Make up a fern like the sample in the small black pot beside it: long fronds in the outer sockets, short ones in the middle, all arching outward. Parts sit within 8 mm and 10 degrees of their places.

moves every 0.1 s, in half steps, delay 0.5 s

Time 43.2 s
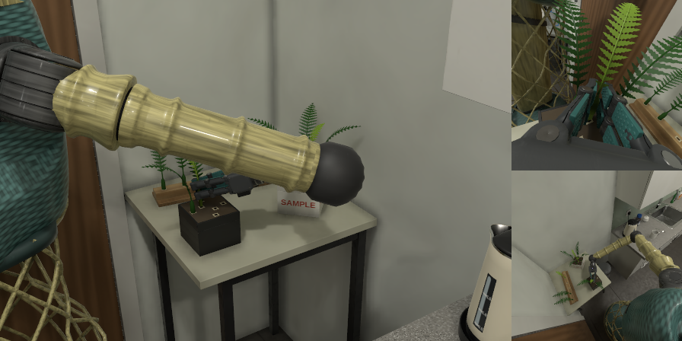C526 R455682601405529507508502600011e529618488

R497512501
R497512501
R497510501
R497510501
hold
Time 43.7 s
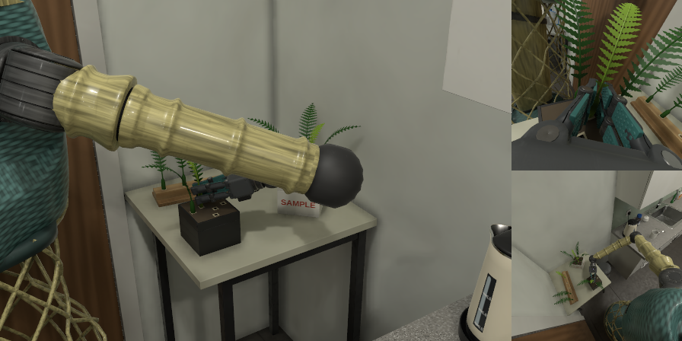C526 R455685601405529507508502600011e528619488

hold
R497500501
hold
hold
hold
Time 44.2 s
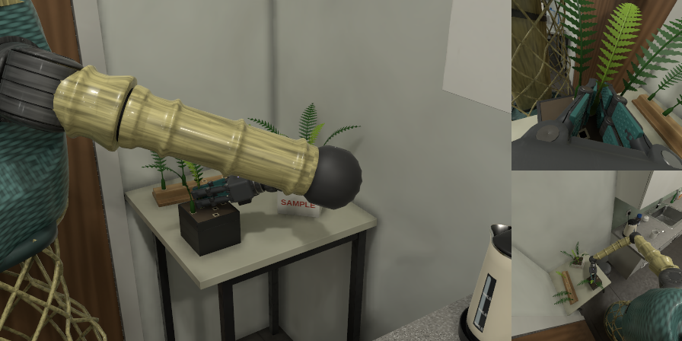C526 R455688601404529507508502600011e528620489

hold
hold
R497500501500500500510
R497500501500500500507
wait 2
R506498500
R517498500
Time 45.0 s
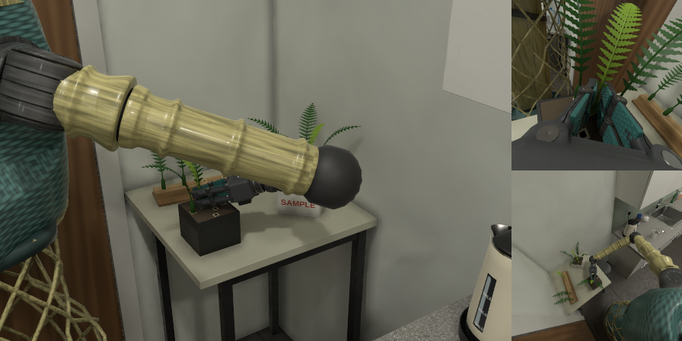C526 R455688601405529507508502600011e528620489

R530496499
R540492496500502500500
R542484497499510497510
R539476498497522497500
R535466503496532494500e503474435
